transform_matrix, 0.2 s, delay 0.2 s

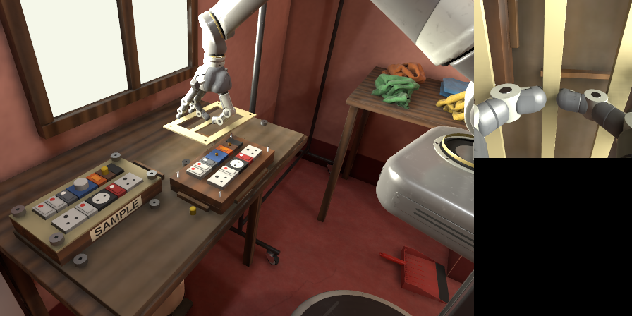R 702 116 95, -2 6 -100, 96 28 0, 9, tips 0 -19 158, 30 98 176, 0 13 160, -30 98 175. Camera 4 662 566, 59 -57 -57, -66 -75 7
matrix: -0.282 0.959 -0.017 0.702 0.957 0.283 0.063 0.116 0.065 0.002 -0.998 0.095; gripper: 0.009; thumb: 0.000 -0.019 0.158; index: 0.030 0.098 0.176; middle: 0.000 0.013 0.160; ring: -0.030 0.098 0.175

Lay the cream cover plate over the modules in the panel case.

matrix: -0.291 0.957 -0.005 0.586 0.957 0.291 0.017 0.173 0.017 0.000 -1.000 0.106; gripper: 0.000; thumb: 0.000 -0.012 0.154; middle: 0.000 0.001 0.153
